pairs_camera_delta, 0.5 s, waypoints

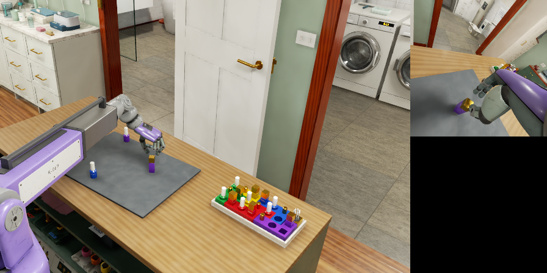R -206 56 1567, -4 85 52, 100 6 -1, 24, tips 15 28 122, 24 67 123, 6 67 123, -8 31 79, -18 32 70. Base. Camera 982, 5 -85 -52

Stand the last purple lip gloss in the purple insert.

position x=-4 y=-1 z=+2 rotation rx=+0.0 ry=-0.3 rz=+0.2 grip=+1 thumb thumb_x=+0 thumb_y=+0 thumb_z=+0 index index_x=+0 index_y=+0 index_z=+0 middle middle_x=+0 middle_y=+0 middle_z=+0 ring ring_x=+0 ring_y=+0 ring_z=-1 little little_x=+0 little_y=+0 little_z=+1 | base forward=+0 left=+0 turn_left=+0.0
